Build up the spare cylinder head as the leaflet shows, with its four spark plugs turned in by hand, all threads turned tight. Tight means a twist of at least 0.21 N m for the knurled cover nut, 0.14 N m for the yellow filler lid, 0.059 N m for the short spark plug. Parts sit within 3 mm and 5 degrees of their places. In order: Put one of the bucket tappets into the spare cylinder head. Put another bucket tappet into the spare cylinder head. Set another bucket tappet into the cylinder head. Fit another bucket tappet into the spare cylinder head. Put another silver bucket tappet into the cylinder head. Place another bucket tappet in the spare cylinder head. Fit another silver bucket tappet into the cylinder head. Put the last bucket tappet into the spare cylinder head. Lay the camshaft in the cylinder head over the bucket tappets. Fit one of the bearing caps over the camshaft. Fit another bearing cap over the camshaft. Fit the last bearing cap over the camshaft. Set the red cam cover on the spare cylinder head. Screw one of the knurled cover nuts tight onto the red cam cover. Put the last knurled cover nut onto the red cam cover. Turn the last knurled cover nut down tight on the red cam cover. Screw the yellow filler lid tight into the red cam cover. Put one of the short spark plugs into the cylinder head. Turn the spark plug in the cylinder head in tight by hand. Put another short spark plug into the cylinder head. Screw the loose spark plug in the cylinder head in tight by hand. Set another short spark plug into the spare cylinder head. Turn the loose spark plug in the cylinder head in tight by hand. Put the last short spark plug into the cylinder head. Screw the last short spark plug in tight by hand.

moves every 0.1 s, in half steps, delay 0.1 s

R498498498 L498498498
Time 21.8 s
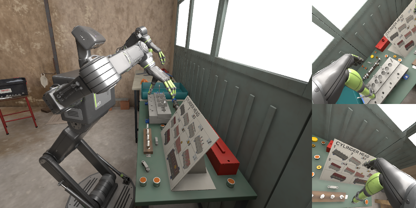C524 R507566432500600500597500476096t515488623i521606624m504606625r487607622l472604602e459529365 L496546535499600500403499524096t515512623i521394624m504394625r487393622l472396602e427540584

R498492498 L498492498
R498480498e500482502 L498478498e500482500
R498462498e500464502 L498462498e500466500
R498450498e500454502 L498450498e498454500
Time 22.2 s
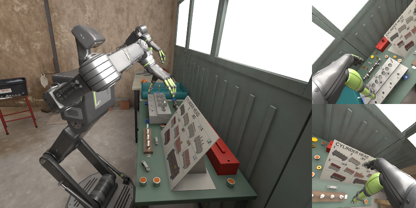C524 R507563432500600500597500475096t515488623i521606624m504606625r487607622l472604602e459528365 L496543535499600500403499524096t515512623i521394624m504394625r487393622l472396602e427538583

R498450498e500456502 L498448498e498454498
R498456498e500458502 L498454498e500460500
R498462498e502462502 L498462498e502466502
R498470500e504464500 L498470498e504472504
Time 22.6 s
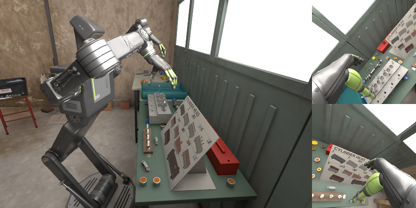C524 R507553431500600500597500476096t515488623i521606624m504606625r487607622l472604602e459518365 L496533535499600500403499524096t515512623i521394624m504394625r487393622l472396602e427528583

R496484500e504476500 L496482498e504486506
R496496498 L496494498
hold
hold
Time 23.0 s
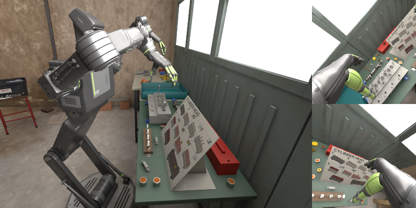C524 R507550432500600500597500476096t515488623i521606624m504606625r487607622l472604602e459513365 L496530535499600500403499524096t515512623i521394624m504394625r487393622l472396602e428524584

hold
hold
L498498498
L500502502498498500500
L502508504496496500500
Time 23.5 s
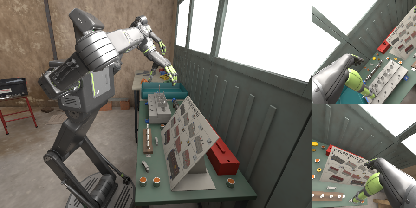C524 R507550431500600500597500475096t515488623i521606624m504606625r487607622l472604602e459513365 L496530535499600500403499524096t515512623i521394624m504394625r487393622l472396602e427524584

L502514508496496502500e502520506
L503522510494494502500e502524506
L506526508492494502500
L510530505492494502500
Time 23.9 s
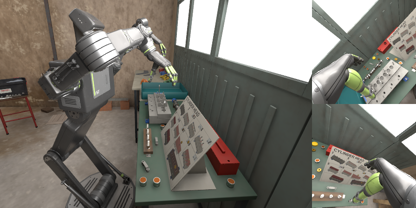C524 R507550431500600500597500475096t515488623i521606624m504606625r487607622l472604602e459513365 L497534537498600496402499520096t515512623i521394624m504394625r487393622l472396602e428529585

L512536501492494504500e520540507
R498498498 L514538495492496504500e522544507
L517538485494498502500e530542504
L519538477496500502500e536540502
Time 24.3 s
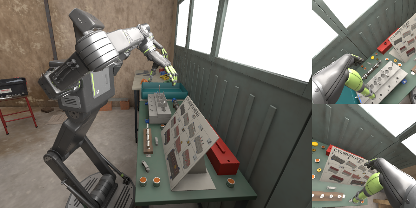C524 R507550432500600500597500475096t515488623i521606624m504606625r487607622l472604602e459513365 L500542537496599489401498516096t515512623i521394624m504394625r487393622l472396602e432538587

L520536471498500502500e540536500
L520530465498502502500e542528498
L518526459500504500500e544520494
L519522455504504498500
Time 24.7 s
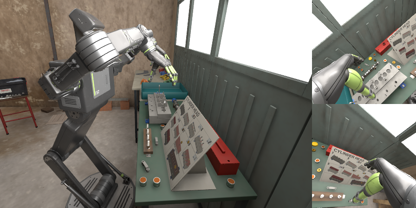C524 R507550432500600500597500476096t515488623i521606624m504606625r487607622l472604602e459513365 L505550531495599486402497517096t515512623i521394624m504394625r487393622l472396602e440546587

L517518455506504498500
L512514457506504498500e541502486
Re500496500 L510510459508504496500e533492488
L508506462508504494500e527486485
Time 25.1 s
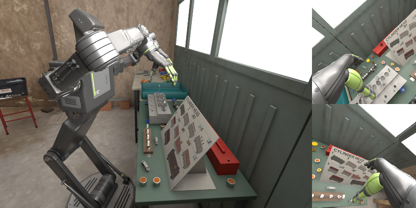C524 R507550431500600500597500475096t515488623i521606624m504606625r487607622l472604602e459513365 L509555522495599490402497520096t515512623i521394624m504394625r487393622l472396602e451548584

L506502464510504495500e531488488
L504500470510504495500e527486487
L501500478508502496500e516488493
L501498486504502496500
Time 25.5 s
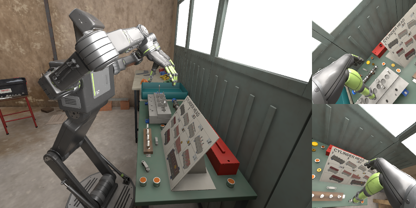C524 R507550431500600500597500475096t515488623i521606624m504606625r487607622l472604602e459513365 L511557515498600497403499523096t515512623i521394624m504394625r487393622l472396602e457545582

L500498492
L498498496502500498500
hold
hold
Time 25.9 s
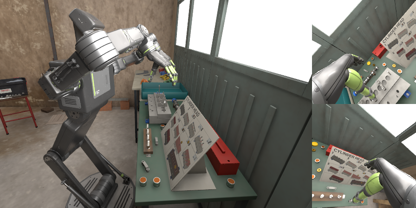C524 R507550432500600500597500475096t515488623i521606624m504606625r487607622l472604602e459513365 L512557514500600500403500523096t515512623i521394624m504394625r487393622l472396602e459544581

hold
hold
L496496496
L494494496
hold
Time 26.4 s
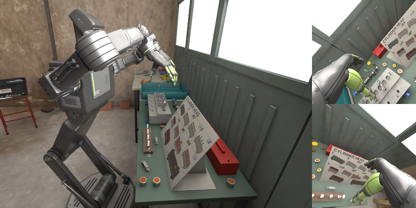C524 R507550432500600500597500476096t515488623i521606624m504606625r487607622l472604602e459513365 L512557513500600500403500523096t515512623i521394624m504394625r487393622l472396602e459544581

hold
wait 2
R496500500504502500500
R492504500508502504500
R490508501512504507500
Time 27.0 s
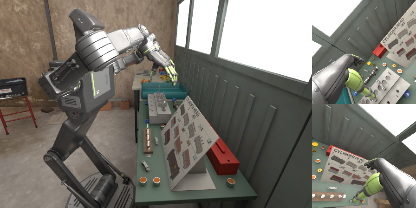C524 R507550432500600502597501475096t515488623i521606624m504606625r487607622l472604602e459513364 L511556513500600500403500523096t515512623i521394624m504394625r487393622l472396602e459543581

R486510503517508511500e497506488
R484512505525512513500e493506484
R480514507531514518500e493512480 L496498498
R475516509535516522500e493518476
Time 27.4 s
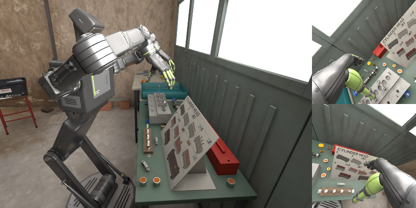C524 R504553434491598518594514469096t515488623i521606624m504606625r487607622l472604602e458515362 L511556513500600500403500523096t515512623i521394624m504394625r487393622l472396602e459543581

R471514512539520524500e489518473
R469512514544526530500e488520471
R467506516548530535500e486524467
R467498516552534539500e484528465
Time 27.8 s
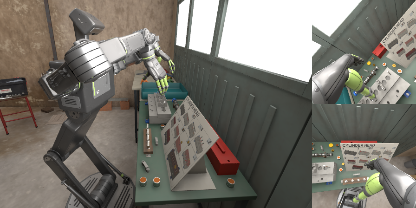C524 R498556438478584549582543463096t515488623i521606624m504606625r487607622l472604602e456519356 L511556513500600500403500523096t515512623i521394624m504394625r487393622l472396602e459543581

R467490516556540545500e480530463
R469480514559544551500e476532461
R473470511559548557500e472532460
R480462507560552565500e470534460
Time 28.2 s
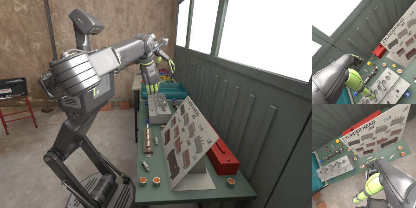C524 R491552443476546586549582470096t515488623i521606624m504606625r487607622l472604602e451525347 L511556513500600500403500523096t515512623i521394624m504394625r487393622l472396602e459543581

R488454499562554574500e466536460
R499448488564556578500e460536460
R511446475563558584500e456534462
R520442461565556592500e452536461
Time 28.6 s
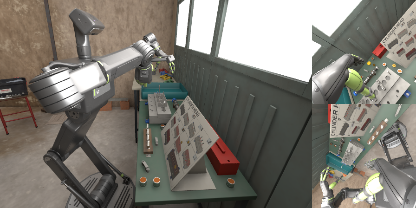C524 R491542444500500600497600500096t515488623i521606624m504606625r487607622l472604602e444533339 L511556513500600500403500523096t515512623i521394624m504394625r487393622l472396602e459544581

R529446448567554598500e452540465
R540454432570554604500e446538467
R549460419572550604500e442534469
R557456409577550596500e445528475
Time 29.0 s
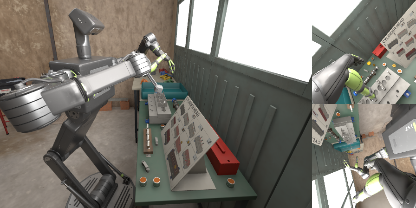C524 R502528430560473575442550564096t515488623i521606624m504606625r487607622l472604602e432540331 L511556513500600500403500523096t515512623i521394624m504394625r487393622l472396602e459543581

R563444409574552578500e453514481
R563440409567554560500
R559448407561552551500
R549464403559550551500
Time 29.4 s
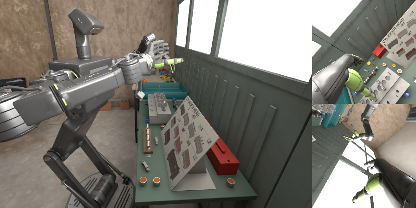C524 R517518408594488532466477591096t515488623i521606624m504606625r487607622l472604602e422543326 L511556513500600500403500523096t515512623i521394624m504394625r487393622l472396602e459543581

R540482400559548553500
R528498399559546553500
R515514405555544551500e478504495
R503526412551542549500e480510495
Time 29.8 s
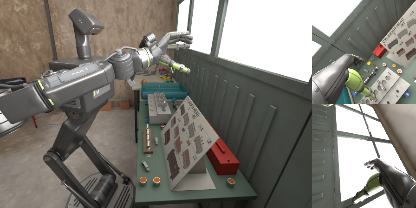C524 R525517385597522499516434574096t515488623i521606624m504606625r487607622l472604602e416542325 L511556513500600500403500523096t515512623i521394624m504394625r487393622l472396602e459543581

R494536422543540548500e484502497
R484542429539538548500
R473546438536536546500
R465548450532534544500
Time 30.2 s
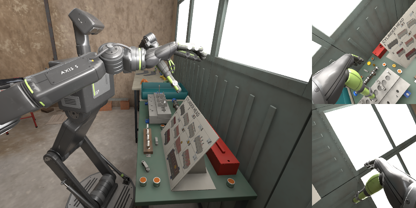C524 R523527367580558487558429539096t515488623i521606624m504606625r487607622l472604602e412543324 L511556513500600500403500523096t515512623i521394624m504394625r487393622l472396602e459543581

R456550458530532544500
R452548465526528543500
R448546471524526541500
R445544477520524539500
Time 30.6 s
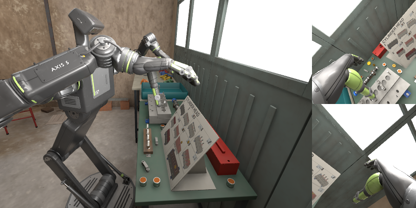C524 R513540359553584487585447508096t515488623i521606624m504606625r487607622l472604602e408542324 L511556513500600500403500523096t515512623i521394624m504394625r487393622l472396602e459543581

R443540483516520539500
R441536487514518537500
R442530491512516533500
R446524493510514529500
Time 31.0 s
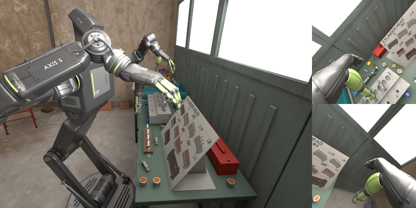C524 R500549355526596493596473489096t515488623i521606624m504606625r487607622l472604602e405542324 L511556513500600500403500523096t515512623i521394624m504394625r487393622l472396602e459543581

R452518495509512525500
R456516498507510522500
R462512498505508520500
R470508498505506516500
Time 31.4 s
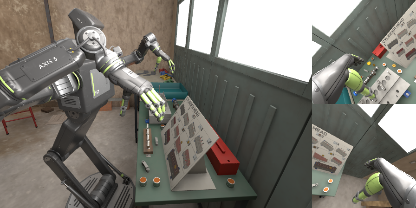C524 R489554354508600498598492480096t515488623i521606624m504606625r487607622l472604602e403542324 L511556513500600500403500523096t515512623i521394624m504394625r487393622l472396602e459543581

R476506499503504512500
R484504499502502506500
R490500499
R496498500500500502500
